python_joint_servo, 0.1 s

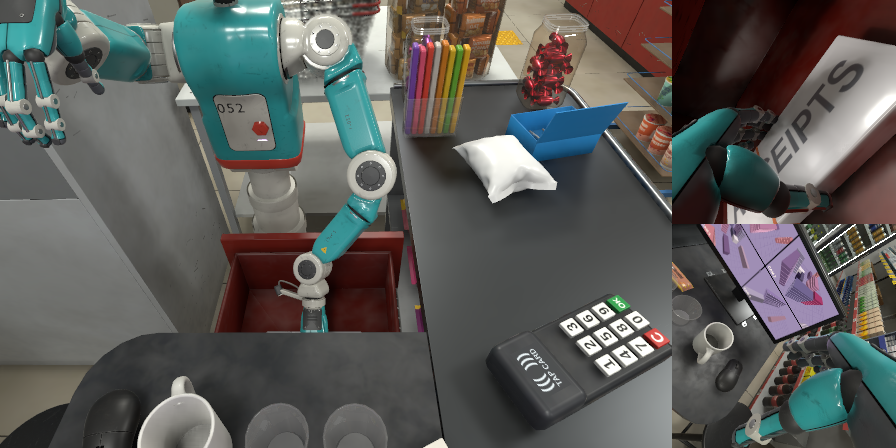R joints 119 4 -49 54 53 -112 38, 414 -35 1202, 0 0 -100, 100 0 0, 63, tips 10 -8 81, 14 69 82, 3 70 83, -8 70 80, -19 69 68. L joints 44 26 -99 67 -11 -42 106, 348 105 647, 9 0 -100, -100 1 -9, 63, tips 11 2 82, 14 -73 79, 3 -73 80, -8 -74 79, -19 -69 67. Torso joints 340. Camera 700 192 1359, -69 -5 -72, -2 100 -4
right.servo_j([2.073, 0.069, -0.850, 0.945, 0.925, -1.955, 0.656])
right.gripper.move(0.063)
right.move_thumb(0.010, -0.008, 0.081)
right.move_index(0.014, 0.069, 0.082)
right.move_middle(0.003, 0.070, 0.083)
right.move_ring(-0.008, 0.070, 0.080)
right.move_little(-0.019, 0.069, 0.068)
left.servo_j([0.769, 0.457, -1.722, 1.165, -0.195, -0.725, 1.843])
left.gripper.move(0.063)
left.move_thumb(0.011, 0.002, 0.082)
left.move_index(0.014, -0.073, 0.079)
left.move_middle(0.003, -0.073, 0.080)
left.move_ring(-0.008, -0.074, 0.079)
left.move_little(-0.019, -0.069, 0.067)
torso.move(0.340)

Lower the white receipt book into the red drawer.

left.servo_j([0.770, 0.458, -1.723, 1.168, -0.193, -0.727, 1.841])
left.gripper.move(0.050)
left.move_thumb(0.012, -0.036, 0.076)
left.move_index(0.014, -0.049, 0.082)
left.move_middle(0.004, -0.063, 0.080)
left.move_ring(-0.007, -0.069, 0.080)
left.move_little(-0.019, -0.069, 0.068)
